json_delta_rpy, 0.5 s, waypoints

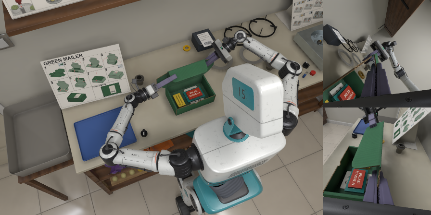R 545 -99 163, -1 82 -58, 100 2 1, 3. L 508 78 208, 18 -98 8, -46 -1 89, 2. Base. Camera -202 395 1280, 46 -16 -87, -36 -93 -2

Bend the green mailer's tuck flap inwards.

{"right": {"position": {"x": -1.8, "y": 3.1, "z": -0.1}, "rotation": {"roll": 0.1, "pitch": 0.3, "yaw": 0.5}, "grip": 0.00}, "left": {"position": {"x": 2.3, "y": -2.2, "z": -3.6}, "rotation": {"roll": 0.6, "pitch": -8.8, "yaw": 0.1}, "grip": 0.00}, "base": {"forward": -0.1, "left": 0.1, "turn_left": 0.0}}
